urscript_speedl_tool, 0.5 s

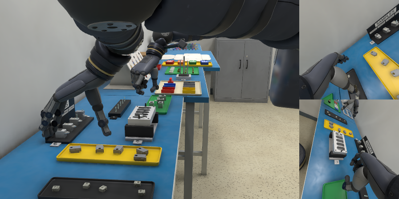R -12 251 1020, 0 100 0, -67 0 -75, 21, tips 17 22 107, 17 72 107, 6 43 74, -10 40 66, -21 39 59. L -150 221 598, 0 100 0, 99 0 -14, 96, tips 15 12 123, 21 -106 124, 4 -106 125, -13 -107 122, -28 -104 102. Base. Camera 331, 0 26 97, 100 1 0

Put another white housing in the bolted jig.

speedl(in_tool([-0.090, -0.150, 0.068, -0.01, 0.00, -1.14]), a=5) # right
rq_move(200) # right
set_thumb([0.000, 0.000, 0.000]) # right
set_index([0.000, 0.000, 0.000]) # right
set_middle([0.000, 0.000, 0.000]) # right
set_ring([0.000, 0.000, 0.000]) # right
set_little([0.000, 0.000, 0.000]) # right
speedl(in_tool([0.000, 0.000, 0.000, 0.00, 0.00, 0.00]), a=5) # left
rq_move(0) # left
set_thumb([0.000, 0.000, 0.000]) # left
set_index([0.000, 0.000, 0.000]) # left
set_middle([0.000, 0.000, 0.000]) # left
set_ring([0.000, 0.000, 0.000]) # left
set_little([0.000, 0.000, 0.000]) # left
set_base([0.000, 0.000, 0.000])
